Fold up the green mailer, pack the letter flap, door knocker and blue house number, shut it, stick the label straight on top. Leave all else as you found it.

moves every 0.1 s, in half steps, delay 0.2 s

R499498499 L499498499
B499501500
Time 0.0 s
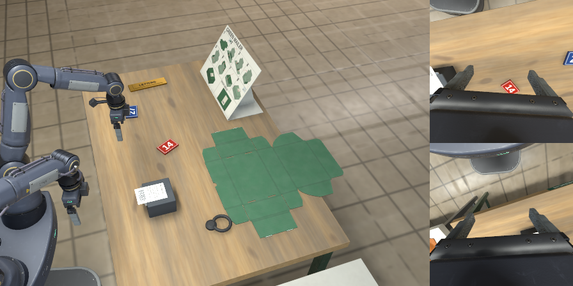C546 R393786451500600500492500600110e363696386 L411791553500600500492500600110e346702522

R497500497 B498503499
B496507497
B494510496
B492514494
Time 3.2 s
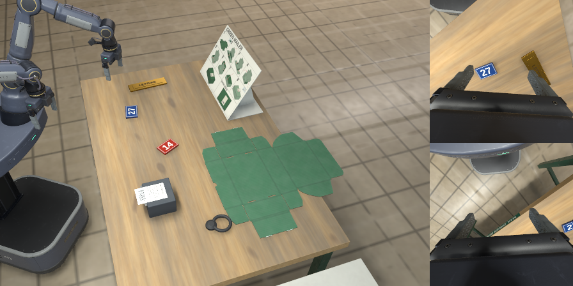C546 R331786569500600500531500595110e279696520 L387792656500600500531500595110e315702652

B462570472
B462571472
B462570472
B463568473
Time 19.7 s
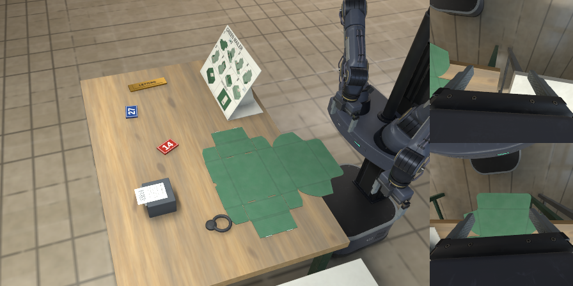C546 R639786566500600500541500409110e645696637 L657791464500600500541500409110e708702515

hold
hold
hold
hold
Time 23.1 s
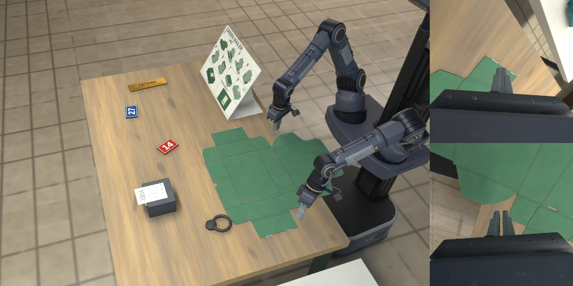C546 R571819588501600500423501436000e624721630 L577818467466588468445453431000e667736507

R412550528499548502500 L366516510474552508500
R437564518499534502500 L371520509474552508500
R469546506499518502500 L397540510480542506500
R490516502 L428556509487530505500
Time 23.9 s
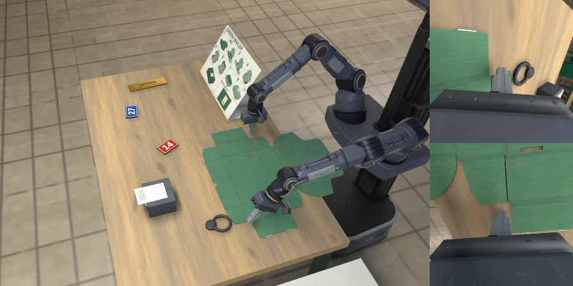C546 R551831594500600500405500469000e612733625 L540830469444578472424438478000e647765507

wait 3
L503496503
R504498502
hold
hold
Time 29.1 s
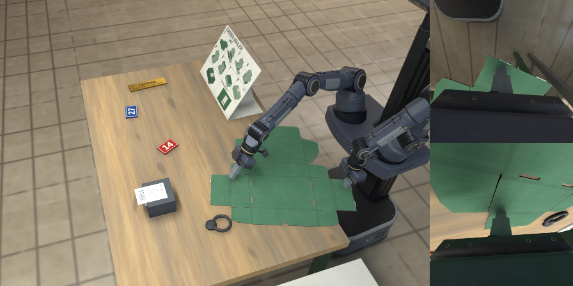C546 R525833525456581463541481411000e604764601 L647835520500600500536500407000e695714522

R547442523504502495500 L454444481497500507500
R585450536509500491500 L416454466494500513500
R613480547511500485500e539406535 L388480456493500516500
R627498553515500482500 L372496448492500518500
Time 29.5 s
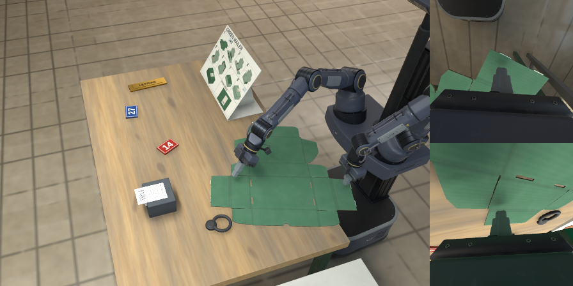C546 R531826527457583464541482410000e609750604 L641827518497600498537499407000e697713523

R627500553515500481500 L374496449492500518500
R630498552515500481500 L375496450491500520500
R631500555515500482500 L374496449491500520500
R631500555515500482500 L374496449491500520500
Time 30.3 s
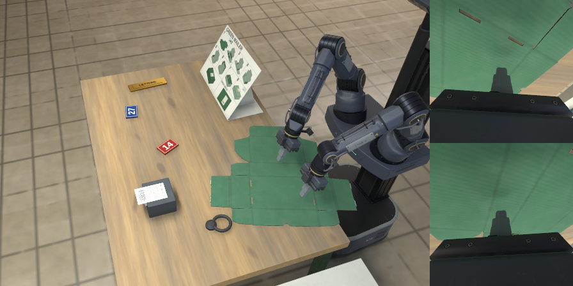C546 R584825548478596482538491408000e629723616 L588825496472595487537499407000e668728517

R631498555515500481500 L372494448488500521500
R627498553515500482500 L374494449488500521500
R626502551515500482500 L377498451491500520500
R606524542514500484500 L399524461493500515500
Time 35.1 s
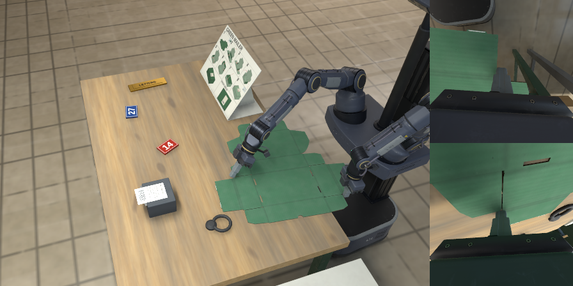C546 R526834527455581463533476409000e605760602 L645837512500600500527500404000e694717517

R506500459505478513500 L513500568500474500500
R505498465502484510500 L506498549500480500500
R498494479501490507500 L507490527501488498500
R499486497499496506500 L506476507
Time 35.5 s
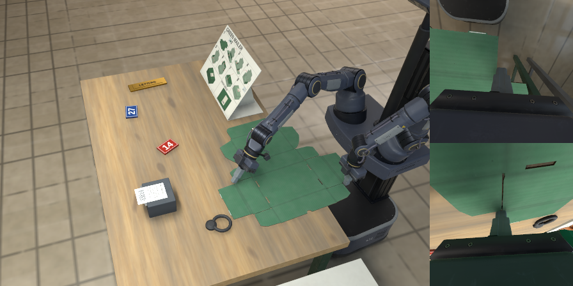C546 R527834519454579459549484414000e605765598 L648837526500600500544500410000e694714522

R517462516500500500500 L485454489498500504500
R547442528504500495500 L456440476497500507500
R579454544509500489500 L422456460495500511500
R608484558514500484500 L394480443494500513500
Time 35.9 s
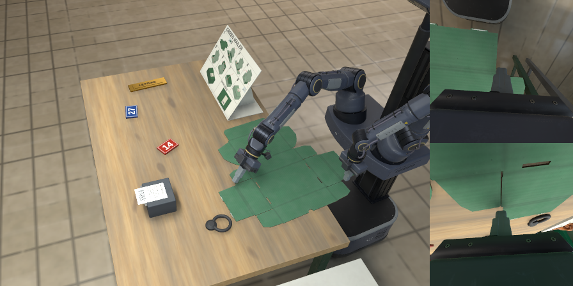C546 R531827521454579459550485415000e607756601 L644829525498600499546500411000e699713524

R620500565517502481500 L379496437493500515500
R622500566517502481500 L379496437493500516500
R627498569518500480500 L376496435491500516500
R626500570518500480500 L378496436491500516500
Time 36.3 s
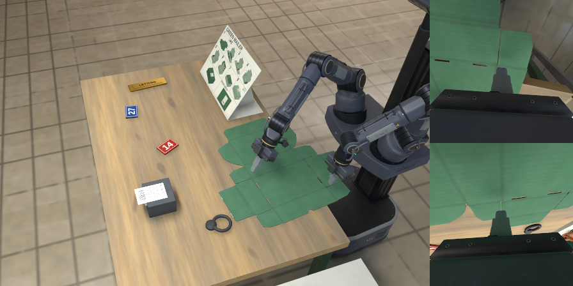C546 R554825533464587468548488413000e617737607 L621826512488599495546501411000e688717521

R623500567518500480500e538448537 L379496437490500517500e434542477
R625500568518500480500 L376494435492500518500
R627498569517500481500 L377496433492500518500
R627498569517500481500 L378496436490500517500
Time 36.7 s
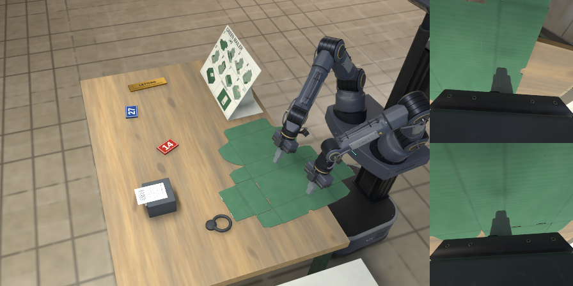C546 R579825546476595479547492412000e626725615 L596825499478597489546501411000e674725516

R624498565515500481500 L379494437490500517500
R625498568518500480500 L376494435490500517500
R623498567518500480500 L378496436491500516500
R621502563517500481500 L384500441493500516500
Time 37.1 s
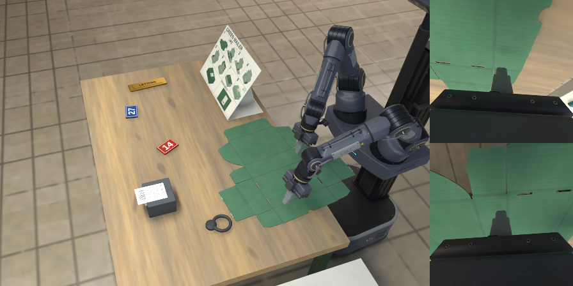C546 R605825560488599490547496412000e635717622 L570824485467593484546501411000e659738513

R598526551514502484500 L407522453494500513500
R572546535510502487500 L433544468
R538538517 L464538483
L486514496498500504500
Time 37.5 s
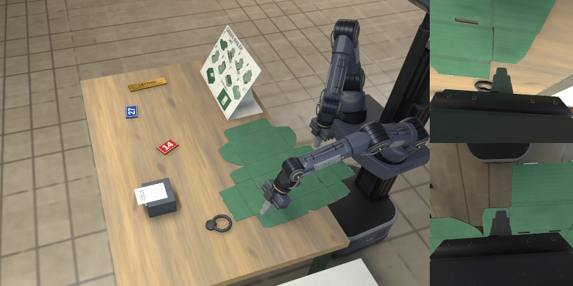C546 R625830571499600499546500411000e639715624 L550829475461590481546501411000e646759512

hold
hold
R502500496500502500500 L491500505497504503500
R501502492500506500500 L482502510493506506500
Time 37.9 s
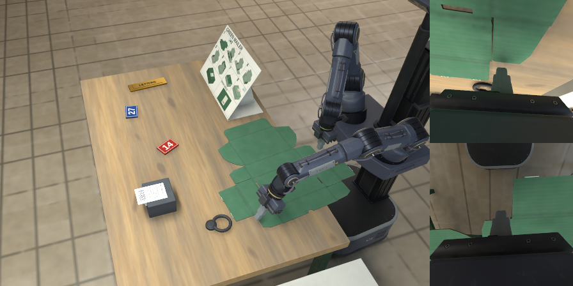C546 R627832571500600500546500411000e639715623 L548831474459589480546501411000e644761512

R501518492 L487514509496506505500
R500532496 L497524507
R499528493 L504520511502500496500
R494510489500498500500 L507506514502498495500
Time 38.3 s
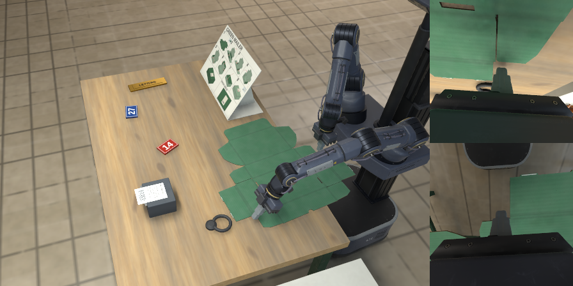C546 R627835569500600500544500410000e638717619 L546834476457588479543500410000e643763513

R486500502500492500500 L519500506507492494500
R477498522500484500500 L533500491510486493500
R462498540500474500500 L554500474511476494500
R445498548500466500500 L568500467513468495500
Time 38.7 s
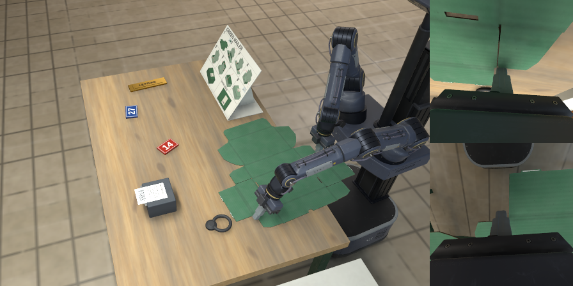C546 R624837570500600500548500412000e636718619 L549834476461590481548502412000e644762512

R432496548499462502500 L574500468515464496500
R424492547499462502500 L573500474515464496500
R421490539500464500500 L564500481515466496500
R414490536500464500500 L559500485516466494500
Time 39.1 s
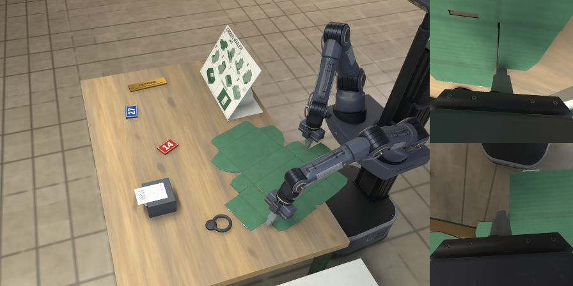C546 R611836580500600500569500428000e629719628 L563834469468593481567508427000e650754509

R414496529500466500500 L550500492514468493500
R411498526500468500500 L546500496514468493500
R414500520500470500500 L539500500512470492500
R414498516499470502500 L536502503512472492500
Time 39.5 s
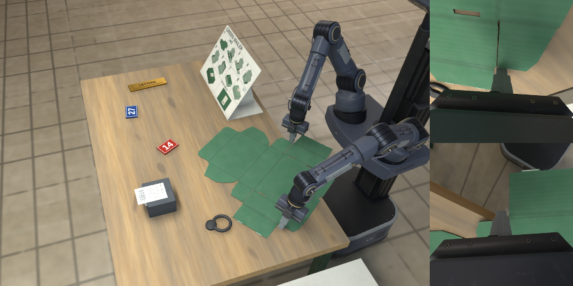C546 R593835586501600500585499447000e621722635 L573835467476596485583512446000e654750507

R411500512499470502500 L534502507513472491500
R413500509499472502500 L535502509513472491500
R412500506502472501500 L534502513513472491500
R411500503502470501500 L534502518511472490500
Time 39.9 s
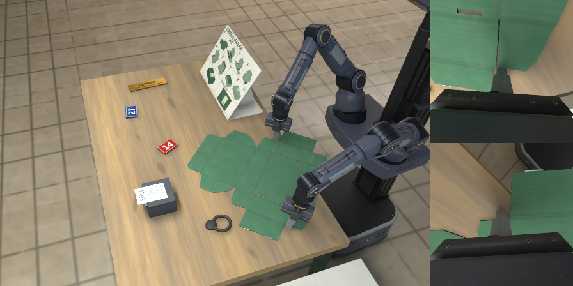C546 R574835588501600500594499466000e613729637 L580835468485598490593511465000e655749507

R412500500499470502500 L532502521511472490500
R413500498499472502500 L530502525509472489500
R432500495499478502500 L525502522510476487500
R449498497499484502500 L519502517510482487500
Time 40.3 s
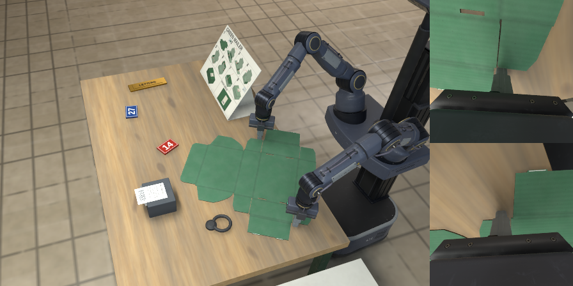C546 R556835588501600500599499486000e604738636 L587835471494600495599506485000e655747508

R471494500499492502500 L513498506
R489486506500500500500 L513486499502500496500
R508456512500514500500 L523456504500514500500
R524430515499530502500 L535428514500530500500
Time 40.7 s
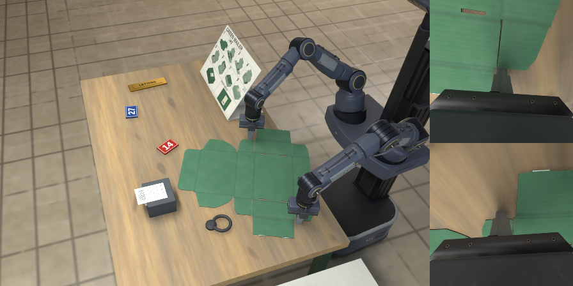C546 R548834588501600500600499493000e601742636 L590835473500600500600500493000e655748509

R545430522499556502500 L560428527499556502500e566432499
R561448530500576500500 L582448537500576500500
R568458535500586500500 L593458542500586500500
R569458536500590500500 L597458544501590498500
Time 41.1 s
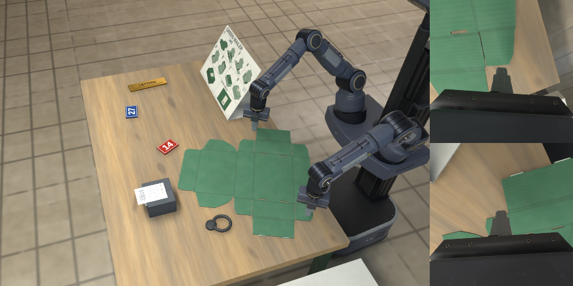C546 R556822593500600500591500459000e610731640 L601822478499600499591500459000e668734509

R569460536501590498500 L594460545501590498500
R564464533501582498500 L585464541500582500500
R540476523501552498500 L556476526500552500500
R516490509 L522490510501520498500
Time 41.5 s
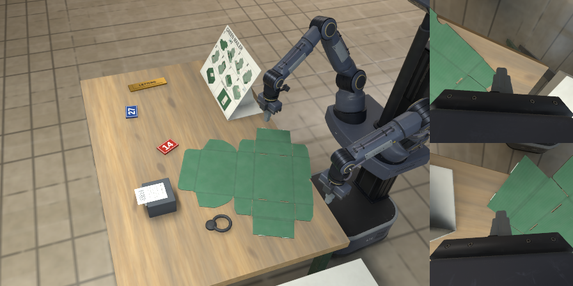C546 R570814600500600500549500413000e624720645 L620814487499600500549500413000e688722512

hold
R500500500500500500500
hold
L504498502
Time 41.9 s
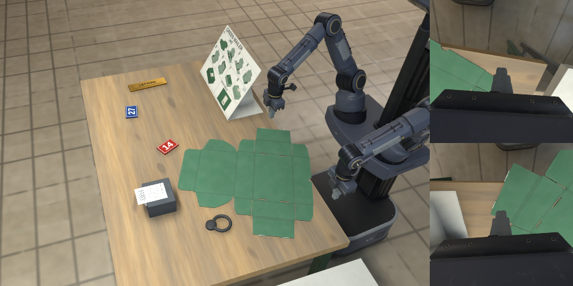C546 R572813601500600500541500409000e625719646 L623813488500600500540500409000e690721512

hold
hold
B501503498
B503509492
B506519484
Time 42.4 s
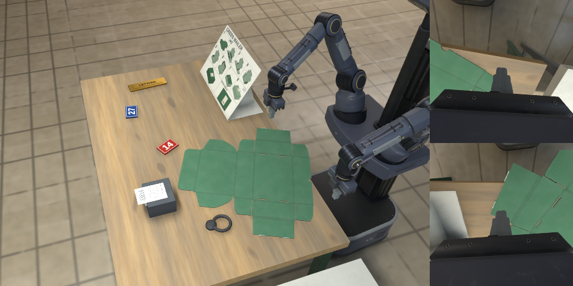C546 R572813601500600500541500409000e626718646 L623813488500600500541500409000e690721512

B509530475
B513540467
B516547461
B519555454
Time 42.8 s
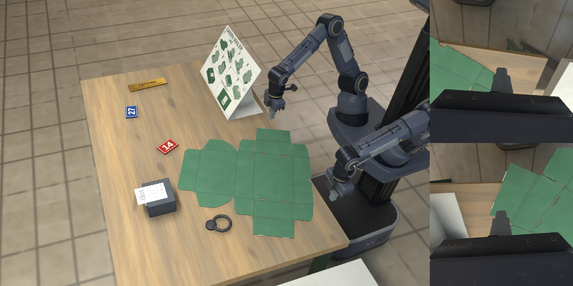C546 R573813599500600500536500407000e629719639 L618813483500600500536500407000e685721501

B521560449
B523564445
B523566444
B523567444
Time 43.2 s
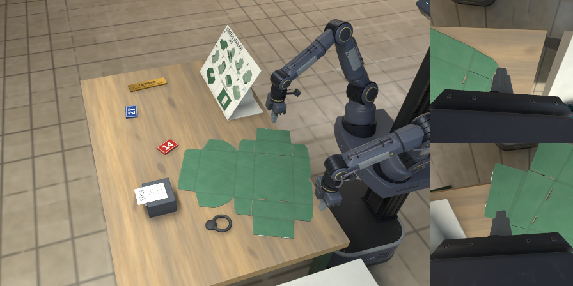C546 R574813592500600500523500403000e636718624 L603813472500600500523500403000e671721479

B523566444
B522562447
B520558451
B518553455
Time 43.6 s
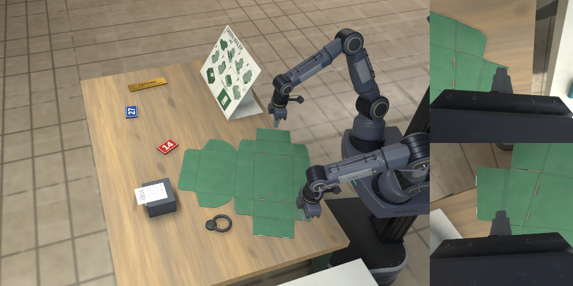C546 R575813584500600500507500400000e641718606 L585813460500600500507500400000e653721458

B515544463
B512535470
B508526478
B505516486
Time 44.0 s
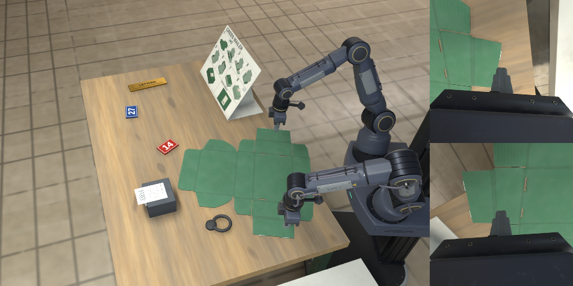C546 R575813578500600500495500400000e643718593 L569813454500600500495500400000e638721444

hold
hold
hold
R502500500
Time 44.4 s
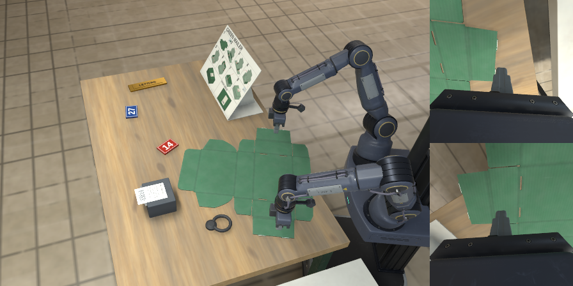C546 R575813576500600500492500400000e644718590 L565813453500600500491500400000e635721442

hold
hold
hold
R506518550502500500500 L496534498496500500500
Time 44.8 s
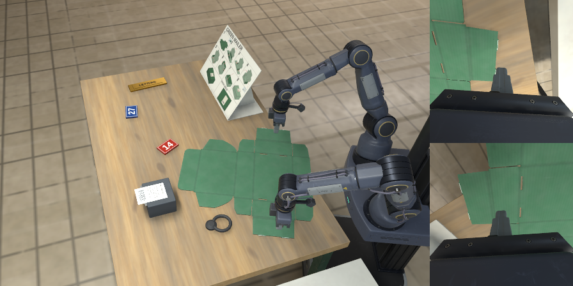C546 R575813577500600500492500400000e644718590 L565813453500600500491500400000e635721442

R510536600504500500500 L492570499492502501500
R512546627504502500500 L492590501
R512548619504502500500 L496580502496500502500
R512562597 L500552500
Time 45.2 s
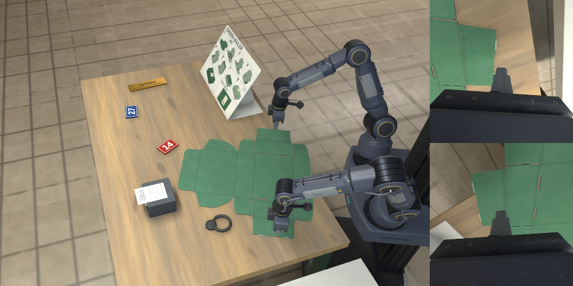C546 R576819593501600502491502400000e643720595 L563825453500600497490497401000e629725443

R507572566504500502500 L500516502
R505550534 L502500500
R503518512
hold
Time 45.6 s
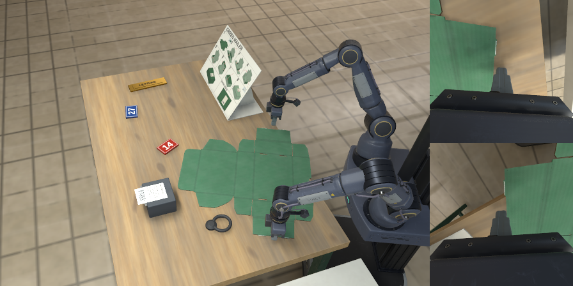C546 R578832608500600504491504401000e639725600 L563832453499600496491496400000e626727443

R502498500
R502502498 L502502500
R502518498 L500518502
R504530498 L500532502500502500500
